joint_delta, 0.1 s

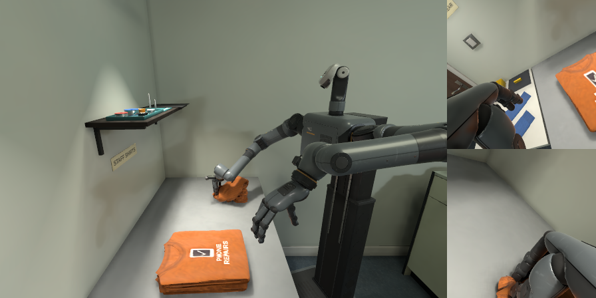R joints 26 55 -53 86 31 -90 132, 526 -439 35, 1 1 -100, -7 -100 -1, 3, tips 16 28 124, 24 47 124, 6 49 125, -13 48 121. L joints 72 106 -75 106 -87 47 -159, 545 359 352, -1 0 -100, -100 0 1, 96, tips 17 13 122, 29 -106 123, 6 -107 125, -18 -107 121. Torso joints 760. Base. Camera 807 785 722, -26 -92 -29, -96 27 -2

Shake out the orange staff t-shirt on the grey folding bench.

R502534535560521450487497t504529490i499484492m500491495r500500500 L500501500500501499499500 B500500500
